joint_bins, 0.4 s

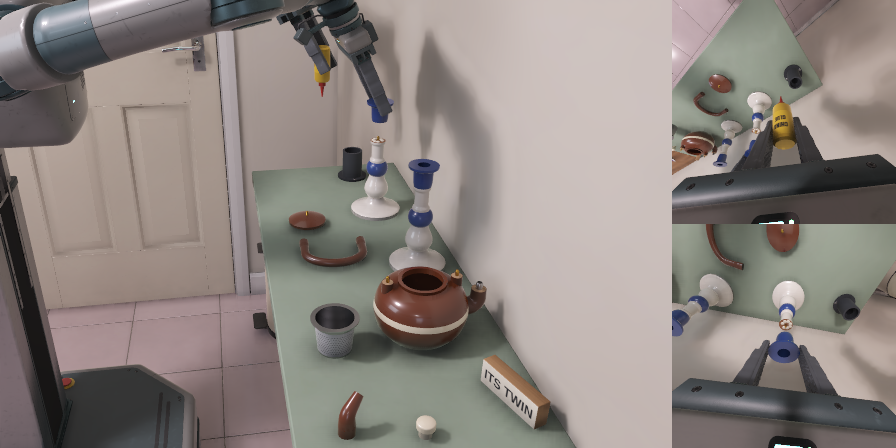R joints 110 27 -105 97 -97 72 -111, 722 -106 237, 42 3 -91, -5 100 0, 53. L joints 110 33 -97 113 -97 68 -125, 640 60 274, 44 -24 -87, 49 87 0, 33. Torso joints 766. Base. Camera 419 -1376 649, 15 87 -47, 99 -16 1

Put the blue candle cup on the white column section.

122 130 126 130 124 124 131 85 128 128 128 128 128 128 128 56 128 128 128 128
